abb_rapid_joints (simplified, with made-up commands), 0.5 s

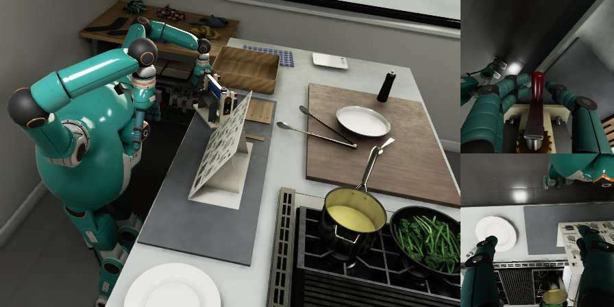R joints 3 143 41 93 -31 107 127, 277 -265 405, 0 0 -100, 0 100 0, 126, tips 0 -75 146, 12 74 147, -12 74 147. L joints 103 122 -114 98 -73 73 25, 272 611 49, 4 -4 -100, 81 58 1, 25, tips 0 22 146, 12 -21 146, -12 -19 146. Torso joints 486. Base. Camera 591 -1150 1078, -6 78 -62, 98 16 10
T_ROB_R: MoveAbsJ [3.4,143.1,41.5,93.2,-31.1,107.3,127.2], v10, fine, tool0;
T_ROB_R: g_MoveTo 126.1;
T_ROB_R: Set_thumb [0.0,-74.9,145.6];
T_ROB_R: Set_index [11.5,73.6,146.7];
T_ROB_R: Set_middle [-11.5,73.6,146.7];
T_ROB_L: MoveAbsJ [102.6,121.9,-113.7,97.6,-73.3,72.5,25.5], v10, fine, tool0;
T_ROB_L: g_MoveTo 24.5;
T_ROB_L: Set_thumb [0.0,21.6,145.6];
T_ROB_L: Set_index [11.5,-20.5,146.3];
T_ROB_L: Set_middle [-11.5,-19.5,146.2];
Set_torso [485.9];
Set_base [0.0,0.0,0.0];

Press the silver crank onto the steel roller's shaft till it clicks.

T_ROB_R: MoveAbsJ [3.5,143.1,41.5,93.2,-31.1,107.3,127.3], v10, fine, tool0;
T_ROB_L: MoveAbsJ [103.7,122.3,-113.5,98.2,-74.5,73.8,26.3], v10, fine, tool0;
T_ROB_L: g_MoveTo 34.7;
T_ROB_L: Set_thumb [0.0,26.3,145.5];
T_ROB_L: Set_index [11.5,-25.1,146.3];
T_ROB_L: Set_middle [-11.5,-25.4,146.2];
